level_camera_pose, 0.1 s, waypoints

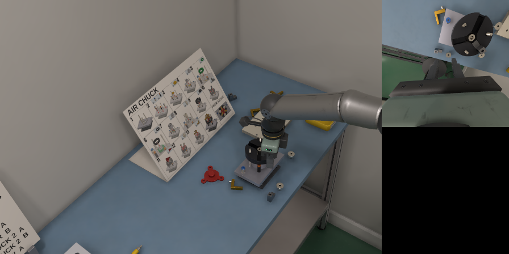R 152 1100 955, 0 100 0, 30 0 95, 31. Base. Camera 1256, -6 70 71, 100 9 0
R538775489500600500530500595031 B500500500

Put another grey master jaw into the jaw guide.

R538778484500600500542500591031
